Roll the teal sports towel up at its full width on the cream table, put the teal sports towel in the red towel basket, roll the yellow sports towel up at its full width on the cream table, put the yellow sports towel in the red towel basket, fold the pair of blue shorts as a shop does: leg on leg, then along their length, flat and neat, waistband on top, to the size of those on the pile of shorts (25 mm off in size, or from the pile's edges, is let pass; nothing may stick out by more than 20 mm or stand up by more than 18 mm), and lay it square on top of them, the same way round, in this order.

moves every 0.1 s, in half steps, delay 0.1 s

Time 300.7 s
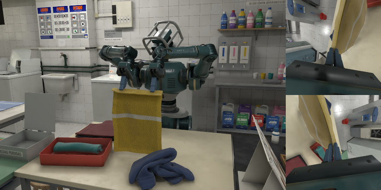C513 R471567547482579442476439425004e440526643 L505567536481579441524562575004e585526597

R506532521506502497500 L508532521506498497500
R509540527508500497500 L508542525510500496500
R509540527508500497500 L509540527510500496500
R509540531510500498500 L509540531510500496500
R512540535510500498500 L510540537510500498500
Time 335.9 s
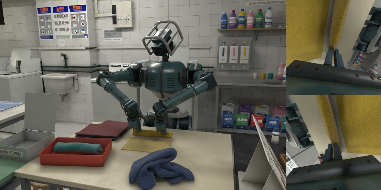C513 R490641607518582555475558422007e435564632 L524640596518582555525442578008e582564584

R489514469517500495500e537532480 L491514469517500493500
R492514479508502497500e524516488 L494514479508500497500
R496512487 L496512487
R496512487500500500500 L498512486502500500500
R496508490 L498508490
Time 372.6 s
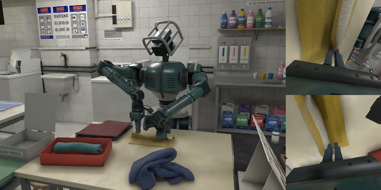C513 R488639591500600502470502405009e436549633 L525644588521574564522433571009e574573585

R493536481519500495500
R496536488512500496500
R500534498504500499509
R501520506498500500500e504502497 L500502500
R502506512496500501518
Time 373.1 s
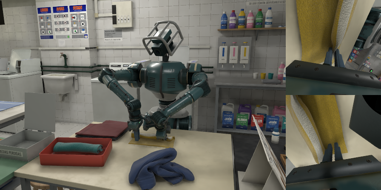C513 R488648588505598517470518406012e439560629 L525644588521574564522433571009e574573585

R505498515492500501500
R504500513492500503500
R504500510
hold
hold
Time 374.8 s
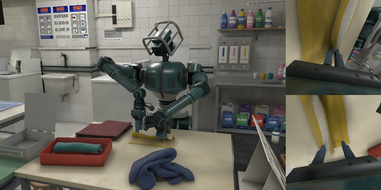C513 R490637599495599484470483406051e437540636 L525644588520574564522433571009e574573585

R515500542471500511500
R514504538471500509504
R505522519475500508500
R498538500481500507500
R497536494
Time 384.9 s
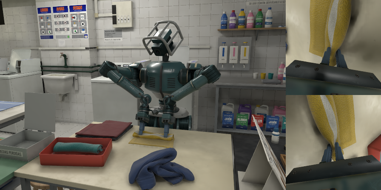C513 R492647605487590459472457414012e440549631 L527647595487591460528542586019e586553585

L502504502500500500492
L502504502500500498492
L502504502502500498494
L500504502502500500494
L502506500502500500494
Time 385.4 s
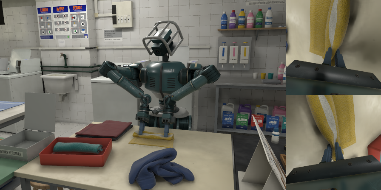C513 R492647605487590459472457414012e440549631 L527646595487590459528543586012e586553585

hold
hold
hold
R501502504506500499500 L501502504506500497500
R506500509512500498500 L501498508512500496500
R509498519517500495500 L507496517517500495500
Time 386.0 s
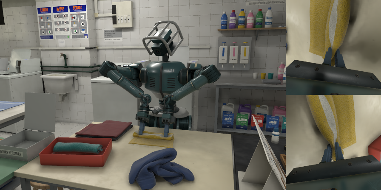C513 R492646606487591461472459413012e440549631 L527646595488591461528541587012e586553585

R513498528521500492500 L511496529521500494500
R515496532523500490500 L514496534525500492500
R515496530525500490500 L513496532525500492500
R509496519529500491500 L509496519529498491500
R503496506531500491500 L503498506531498491500
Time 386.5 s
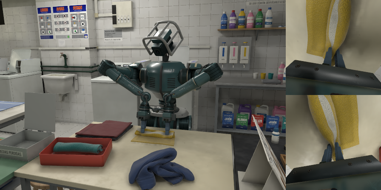C513 R495645613493598479471478407011e438547632 L530645602494598479530522593011e590550586

R502494500533500489500 L502496498533500489500
R502494500532500487500e485512507 L502496498533500489500
R502494500533500489500 L500494498533500490500
R500494498533500489500 L500494498533500490500
R499494496531500489500 L499494496531500491500
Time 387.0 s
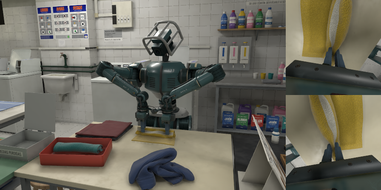C513 R496644612502600508470508405011e435549634 L530643602503600508530492595011e593552586

R499496494527500489500 L499496494527500491500
R499496492525500492500 L499496492525500492500e493514497
R496496490525500492500 L499498492523500492500
R496496490525500492500e509520490 L496498490523500492500
R496498490525500492500 L496496490525500492500
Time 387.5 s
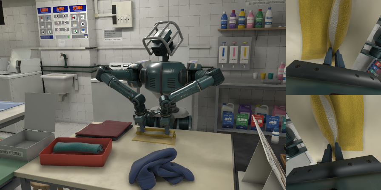C513 R495642610510595531471532410011e433557633 L529642600510595531529467590010e592557585

R496498487525500492500 L496496487525500492500
R493498483525500492500 L495498483523500492500
R493496481523500492500 L494500479523500492500
R492498479523500492500 L494500477523500492500
R489504471525500492500 L491504471523500492500
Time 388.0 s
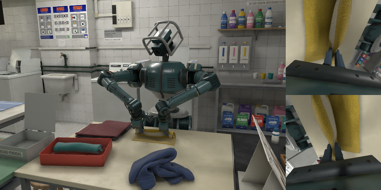C513 R494642606516585550474553419011e437564630 L528641596517584551526447580010e587564584

R488508465525500492500 L490508465523500492500
R489512471517500493500 L491512471517500495500
R493512481510500496500 L495512481510500496500
R496510487506500499500 L496510487506500497500
R496510488504500499500 L496510488
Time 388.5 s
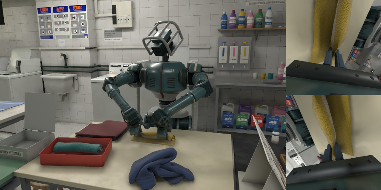C513 R492644599520575563477566428011e445573626 L526643589521575563523434571010e577573584

L499508492502500500500
hold
hold
hold
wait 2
R502494500 L500496500498498500500
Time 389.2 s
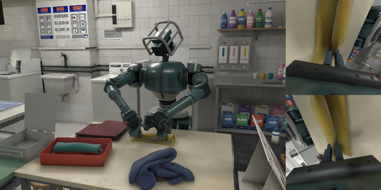C513 R491645598520574564478567429011e447575625 L525644588521574564523432570010e575575585

R503488504 L500492500
R504490510e494486501 L503492506e510486498
R504496513502502500500 L504496513498500498500e510488498
R507498515 L505498517e510488498
R507500517 L505500517
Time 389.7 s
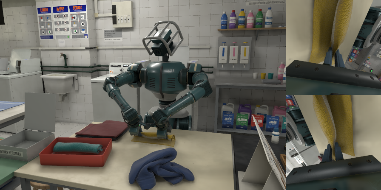C513 R492643600520574564477567429011e446573625 L526643589520575563522433571010e577572585

R504504513504500499500 L504506512502500500500
R501508508 L503510506504498499500
R500508502504500497500 L501508504
R500504500 L500504502502500500500
hold
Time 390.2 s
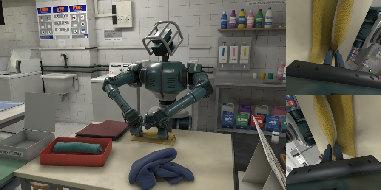C513 R493644602521573565477568431011e444573626 L527644592520573565521432570010e578573584

hold
R500498498498498502510
R499498496494498503511
R499496494492498503500
R496496490492500503503
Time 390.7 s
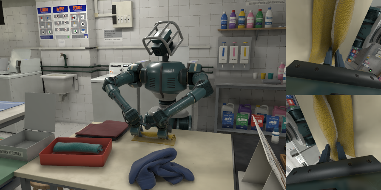C513 R493644602520575563477566429022e444572626 L527644592521573565522432570010e578573584

R496492488488500504500
R496488487483500505503
R495486485481500505500
R496488487481500507500
R497486492481500507500
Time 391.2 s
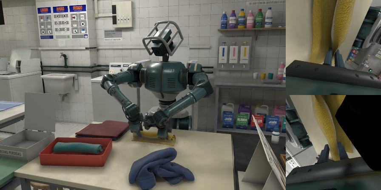C513 R492642599517582554475557422028e442568627 L527644592521573565522432570010e578573584

R500484498479500508505e482458513
R500484500477502508500
R500484500475500508503
R500484498475500508500
R500482500475500508500
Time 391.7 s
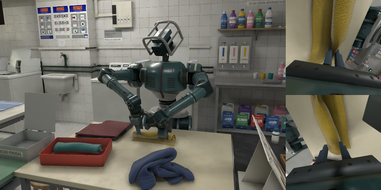C513 R491638598511592537472538412036e437559630 L527644592521573565522432570010e578573584

R503488508473500511500
R505492517471500511504
R508494521469500511500e497452517
R508492521467500511500
R508494521467500511500
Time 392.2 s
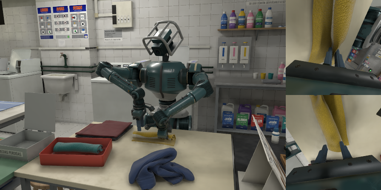C513 R492635601503599512470512405040e434548635 L527644592521573565522432570010e578573584

R507494519469500509503
R507498517473500509500
R507500515477500508500
R504502513477502508500
R504504512477502508503
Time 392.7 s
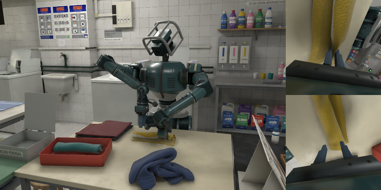C513 R494634606495599486470485406043e437539637 L527644592521573565522432570010e578573584

R504504512477500508500
R504504512479500508500
R502502510487500506500
hold
hold
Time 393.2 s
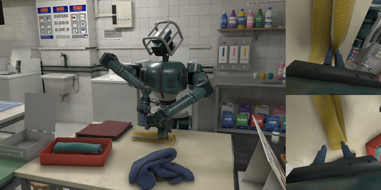C513 R495635609489594468471466411046e441536635 L527644592521573565522432570010e578573584

hold
R495506485504500497505e500502500
R491512471506500497509
R488514465506500497500
R487514468506500497505
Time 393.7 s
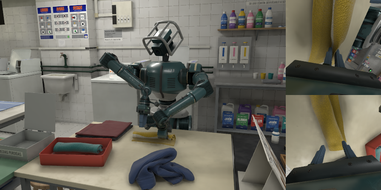C513 R494636606490595469471467410055e441537635 L527644592521573565522432570010e578573584

R486514466506500497500
R489516467508500497500
R492522479
R496528490504500499500e494530491
R500532498506500499500e488542492
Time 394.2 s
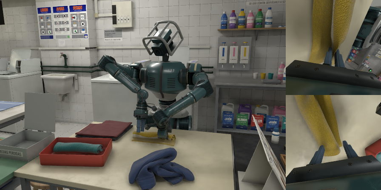C513 R491640598492596474470473408060e439541634 L527644592521573565522432570010e578573584

R499530496506500499487e487536494
R498522498
R498512500502500500480
R500508502
R498506502502500500500
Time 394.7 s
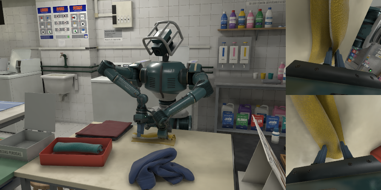C513 R491646598493597479470477407035e437548633 L527644592520573565522432570010e578573584

R498504500500500500497
hold
hold
R498504500500500500490
R498504500500500500490
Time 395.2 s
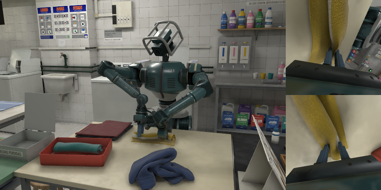C513 R491646598494598479470478407032e437549633 L527644592520573565522432570010e578573584

R498502500500500502493
hold
hold
R498504500500502500500
R498504500500502500490
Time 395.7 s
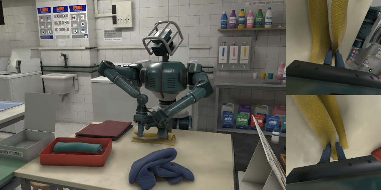C513 R492646598493598479471478407019e437549633 L527644592520573565522432570010e578573584

R498504500500500500490
R496504501500500500493
R496506501500500502493
R496506501500500502494
R498504500500500502494
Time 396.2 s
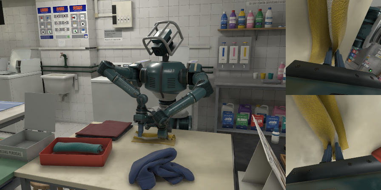C513 R492646598494598479470478407012e437549633 L527644592520573565522432570010e578573584

R496504501500502500494
hold
hold
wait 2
R496506501502500502500
hold
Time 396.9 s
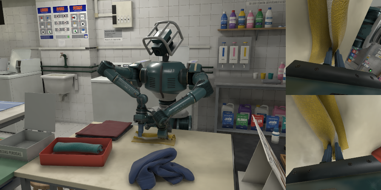C513 R492646598494597478470478407011e437549633 L527644592520573565522432570010e578573584

R496504501500500502500
hold
hold
R496504503508500499500
R497500505516500497500
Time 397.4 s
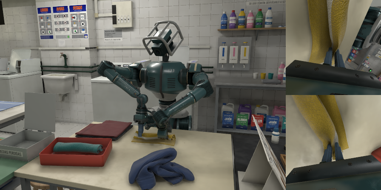C513 R492646598494597479470478407011e437549633 L527644592520573565522432570010e578573584

R497498507520502497500
R497498509519500495500
R499498508523500492500
R499498508529500491500e496514499
R501496508533500490500e499516496
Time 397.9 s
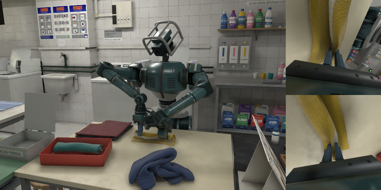C513 R491645599498600494470493405011e435551633 L526644592520573565522432570010e578573584

R501496508533500489500
R501496508531500489500
R501494506531500489500
R503496506529500491500
R503500506527500491500
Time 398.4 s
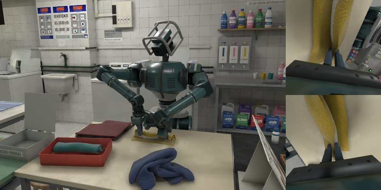C513 R492644601507597522470523407010e435557632 L526644592521573565522432570010e578573584

R501500504525500492500
R501500504525500490500
R503500504527500489500e518524487
R501502504527500491500
R500504502525500492500
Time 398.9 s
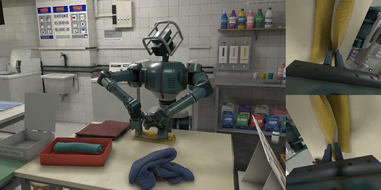C513 R492644602514588544473547416010e438564630 L526644592521573565522432570010e578573584

R500504502523500492500
R500506502523500492500
R500506502521500494500
R500504500513500496500
hold
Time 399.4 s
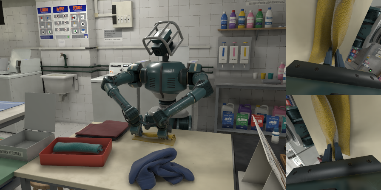C513 R492644603520576562477565428010e443572627 L527644592521573565522432570010e578573584

hold
hold
hold
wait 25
L500500502500500500510
L501498504498500500508
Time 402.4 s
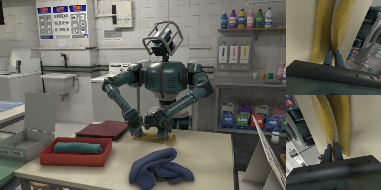C513 R492645603520574564477567429010e444573626 L527644592521573565522432570010e578573584

L501496506496502503516
L500494502490502504500
L499496496485500505515
L496496490479500506500
L496496487477500508520
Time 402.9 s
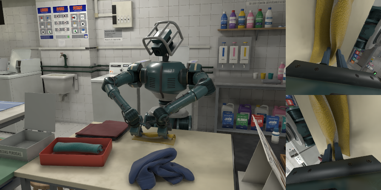C513 R492645603520574564477567429010e444573626 L527643592519579558524439575021e581570584

L495496485477500508500
L495494485477500508507e512468500
L496488488477500508500
L497482492477500508500
L499480496477500508500
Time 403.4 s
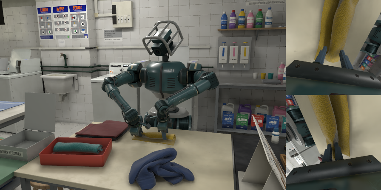C513 R492645603520574564477567429010e444573626 L525640588512592538528460587042e586561584

L499478496475500508504
L499478496475500508500
L498478498477500506500
L501484506477500506500
L502490514475500508503e516464510
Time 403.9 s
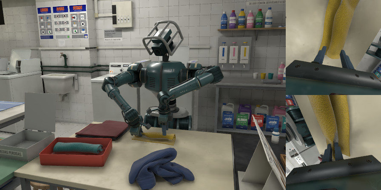C513 R492645603520574564477567429010e444573626 L525635588507598519530480593046e591554585

L505494517473500509500e518460511
L505494517475500508500
L505492515475500508500
L505494515475500508503
L505496515475500508500
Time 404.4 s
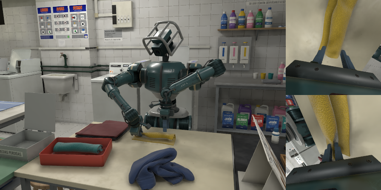C513 R492644603520574564477567429010e444573626 L527634592499600496530504595052e594545588

L505500515477500508500
L504502513477500508500
L504504513479500506500
L504504513479500506500e480486503
L504502512479500506503
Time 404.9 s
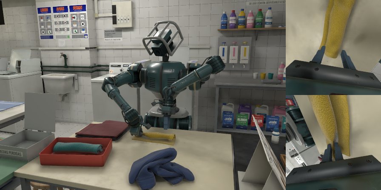C513 R492645603520574564477567429010e444573626 L528634596492597475530526592052e593541589

L501500508487500504500
hold
hold
hold
hold
L500516498494500503503
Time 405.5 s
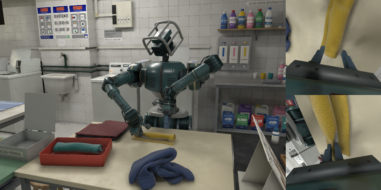C513 R492645603520574564477567429010e444573626 L528634597490594467529534589055e590540589

L499530496488500504507
L499538496487500504500
L497534494487500504500
L499528496
L500520498498500500500
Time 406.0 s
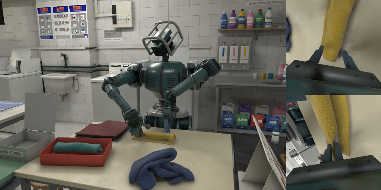C513 R492645603520574564477567429010e444573626 L528641596487591460527543586062e587546587

L500516500
L500516500504500497480e501520496
L499516494506498497500e509524494
L498512488506498499468e517522495
L496508488502500500500e510516496
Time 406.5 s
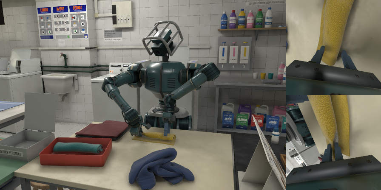C513 R492645603520574564477567429010e444573626 L528645596488591460527541587051e586551586

L496506490496500501490e503510495
L499504496496500501490e496504499
L500502502498500500490
L500500502500500500490
L501502504500500500490
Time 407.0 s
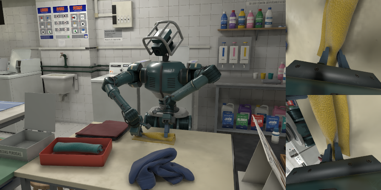C513 R492645603520574564477567429010e444573626 L527647594488591460527542586024e587553585

L502502502500500500490
L502502500500500500491
L502502500500500500492
L500504500500500500493
L500504500500500500493
